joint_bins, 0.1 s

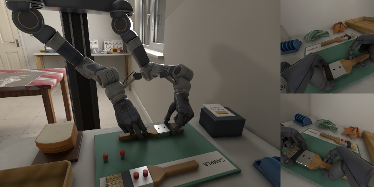R joints -86 44 86 86 -34 -48 22, 509 64 28, 10 39 -92, 97 -26 0, 20, tips 15 28 124, 24 63 125, 6 63 124, -10 43 56, -22 42 51. L joints 52 33 -59 78 58 -63 -7, 540 176 27, -12 -42 -90, -96 27 0, 34, tips 14 -12 124, 14 -78 126, 6 -45 63, -10 -43 56, -22 -42 51. Torso joints 593. Base. Camera 909 -197 355, -79 50 -35, 53 85 1

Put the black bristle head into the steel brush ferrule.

128 128 128 128 128 128 128 67 128 126 128 128 129 128 128 129 128 128 128 128 128 128 128 128 128 128 128 128 128 128 101 128 129 128 128 126 128 128 128 128 128 128 128 128 128 128 128 128 128 128
